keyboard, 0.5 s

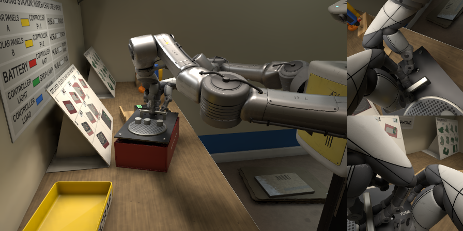R -62 323 905, -37 90 -24, -67 -8 74, 43, tips 14 21 134, 25 80 135, 6 80 135, -11 81 132. L -69 312 842, -3 97 -24, -16 -24 -96, 7, tips 17 -40 133, 24 -63 135, 4 -63 135, -11 -47 60. Base. Camera 1271, 1 36 93, 100 -2 0

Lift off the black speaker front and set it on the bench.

R> d1 r5 s1 j3 L> d2 r8 j3 x7 thumb 0 0 1
